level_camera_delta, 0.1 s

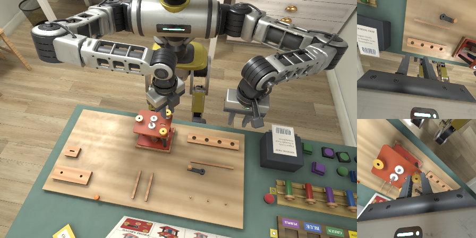R -38 579 396, 0 100 0, 75 0 66, 22. L 181 558 344, 0 100 0, -98 0 19, 32. Base. Camera 742, 0 84 54, 100 0 0

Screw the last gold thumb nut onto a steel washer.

R500506500500500500489 L500500500500500500500 B500500500
